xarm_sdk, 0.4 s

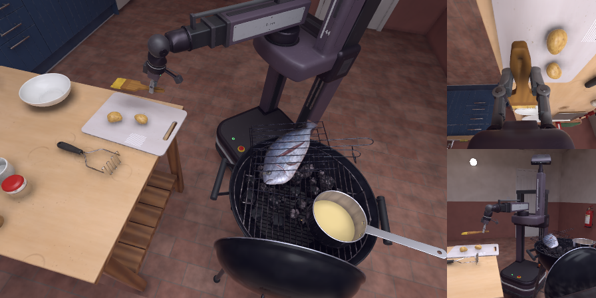R 668 -23 210, 21 -19 -96, 68 73 1, 20. Camera 848 751 849, -34 -48 -81, -86 51 6
arm.set_servo_cartesian([668.2, -23.0, 210.3, 179.6, 16.6, 136.7])
arm.set_gripper_position(247)

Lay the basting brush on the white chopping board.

arm.set_servo_cartesian([668.1, -23.0, 162.9, 179.7, 16.7, 136.7])
arm.set_gripper_position(0)
